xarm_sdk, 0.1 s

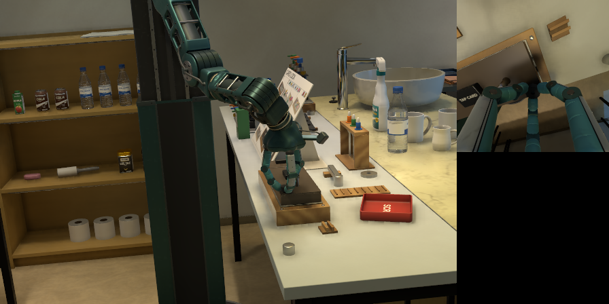R 440 264 909, -1 -1 -100, 62 -78 0, 18, tips 0 -17 151, 15 9 151, -15 9 152. Base. Camera 1803 53 1373, -96 6 -26, 7 99 -7
arm.set_servo_cartesian([439.8, 263.6, 909.1, -180.0, 0.7, 38.5])
arm.set_gripper_position(106)
arm.move_thumb(0.0, -17.5, 151.3)
arm.move_index(15.2, 8.8, 151.0)
arm.move_middle(-15.2, 8.8, 152.1)
base.move(0.0, 0.0, 0.0)

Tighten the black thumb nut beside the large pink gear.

arm.set_servo_cartesian([440.6, 264.6, 909.0, -180.2, 0.4, 8.7])
arm.set_gripper_position(23)
arm.move_thumb(0.0, 1.4, 141.1)
arm.move_index(-8.8, -5.0, 135.2)
arm.move_middle(11.6, -6.6, 133.9)
